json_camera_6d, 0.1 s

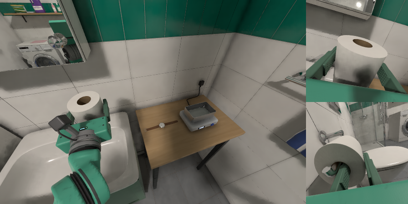R 765 738 219, 31 64 -70, -95 21 -23, 33. L -218 15 355, -37 -62 69, 93 -24 28, 91. Base. Head 0 42. Camera 1390, 0 -74 -67
{"right": {"position": [0.765, 0.738, 0.219], "rotation": [0.003, -0.742, -0.671, -0.951, 0.206, -0.232], "gripper": 0.033}, "left": {"position": [-0.218, 0.015, 0.355], "rotation": [0.002, -0.745, -0.667, 0.929, -0.245, 0.277], "gripper": 0.091}, "base": [0.000, 0.000, 0.000], "head": [0.001, 0.735]}

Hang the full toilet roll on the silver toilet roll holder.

{"right": {"position": [0.765, 0.739, 0.219], "rotation": [0.004, -0.740, -0.672, -0.951, 0.205, -0.231], "gripper": 0.043}, "left": {"position": [-0.218, 0.015, 0.355], "rotation": [0.002, -0.745, -0.667, 0.929, -0.245, 0.277], "gripper": 0.087}, "base": [0.000, 0.000, 0.000], "head": [0.003, 0.735]}
